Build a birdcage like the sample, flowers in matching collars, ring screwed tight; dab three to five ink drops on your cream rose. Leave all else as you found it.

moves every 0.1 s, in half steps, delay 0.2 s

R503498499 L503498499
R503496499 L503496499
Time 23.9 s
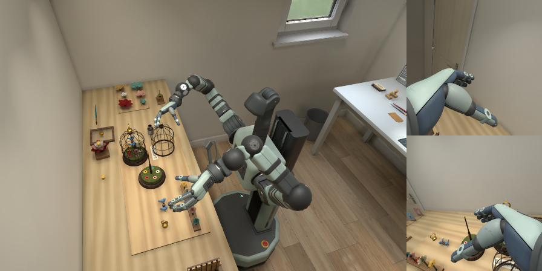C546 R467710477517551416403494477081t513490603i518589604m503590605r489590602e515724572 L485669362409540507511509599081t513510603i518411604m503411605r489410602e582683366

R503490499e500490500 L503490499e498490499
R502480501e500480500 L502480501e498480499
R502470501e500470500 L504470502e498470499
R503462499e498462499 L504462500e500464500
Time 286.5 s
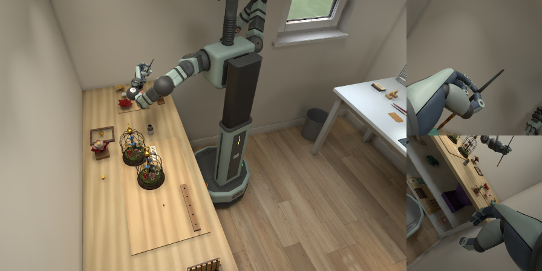C546 R530739668494600497414493449037t513515604i520564605m505565605r492534555e595637682 L433697580571503571561547436000t515470590i516455592m505462554r492464548e462674501

hold
hold
hold
hold
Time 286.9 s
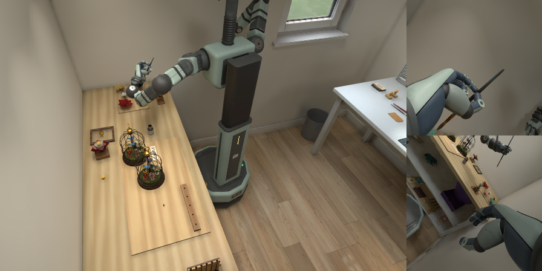C546 R532739668494600497413493450037t513515604i520564605m505565605r492534555e597637681 L433697582572503569560547435000t515470590i516455592m505462554r492464548e460674503

L493506498494496500500
L479516495487490501500
L459530492478482500500
L440542493470474499500
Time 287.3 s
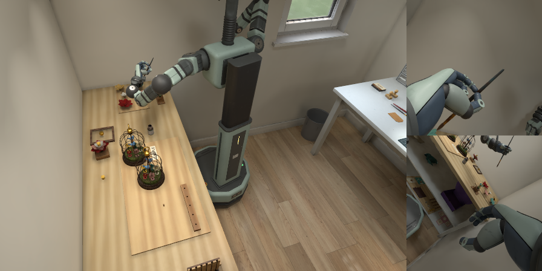C546 R532739668494600497413493450037t513515604i520564605m505565605r492534555e597637681 L432698582571505570561545435000t515470590i516455592m505462554r492464548e460673503

L429550493463470499500
L424554492460468500500
L424554492460468500500
L425554494459468498500
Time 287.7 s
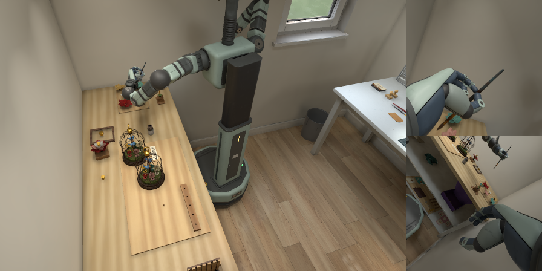C546 R532739668494600497413493450037t513515604i520564605m505565605r492534555e597637681 L419707581558520579572532439000t515470590i516455592m505462554r492464548e458667505

L425554494459468498500
L423554495460468500500
L423554495460466500500
L426554496460466500500
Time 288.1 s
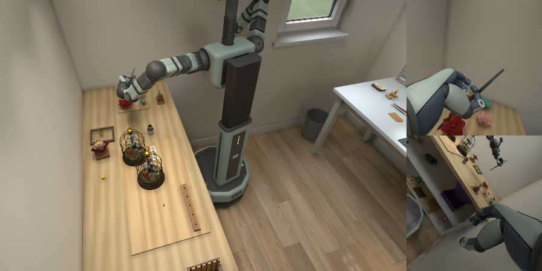C546 R532739668494600497413493450037t513515604i520564605m505565605r492534555e597637681 L401720580539544581586513451000t515470590i516455592m505462554r492464548e454660510

L426554496459468498500
L424552497459468498500
L422554497458468501500
L422554497458468501500
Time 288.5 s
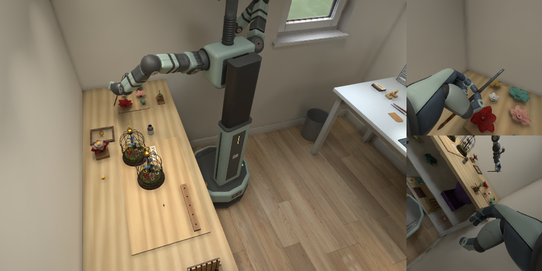C546 R532739668494600497413493450037t513515604i520564605m505565605r492534555e597637681 L383733578521567571596501471000t515470590i516455592m505462554r492464548e447656517

L422554497460468500500
L420554498460466500500
L420554498460466500500
L419554496460466500500
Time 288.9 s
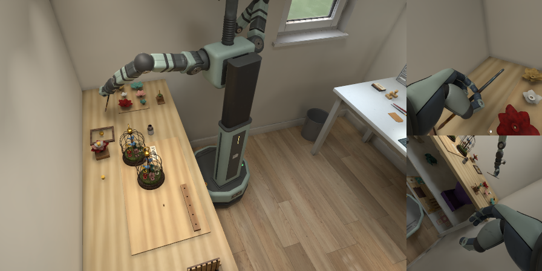C546 R532739668494600497413493450037t513515604i520564605m505565605r492534555e597637681 L365746578507586551600495495000t515470590i516455592m505462554r492464548e438661525

L422556493461468500500
L435562492465472498500e462638581
L459566498473480497500e471592588
L469560508479486501500e477558586
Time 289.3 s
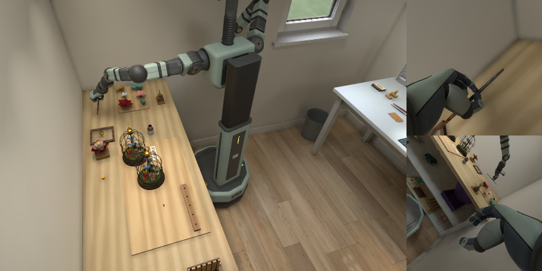C546 R532739668494600497413493450037t513515604i520564605m505565605r492534555e597637681 L347758576498597524598497522000t515470590i516455592m505462554r492464548e427684535

L486554508
L498548501
L502538499
L502526499500500500500
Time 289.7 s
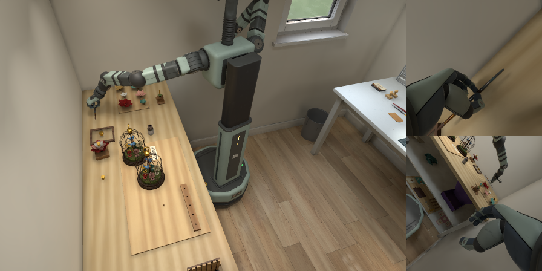C546 R532739668494600497413493450037t513515604i520564605m505565605r492534555e597637681 L340772576497600509595500532000t515470590i516455592m505462554r492464548e423698549

L502516499
L503508501
L504502500
hold
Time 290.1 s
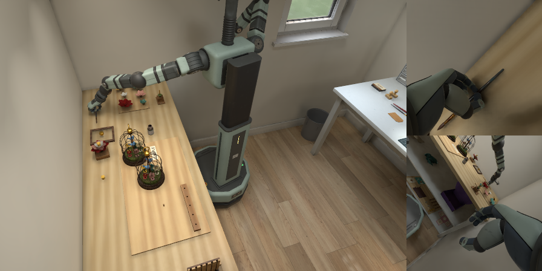C546 R532739668494600497413493450037t513515604i520564605m505565605r492534555e597637681 L340779576497600509595500532000t515470590i516455592m505462554r492464548e423702553

hold
L502500499
hold
hold
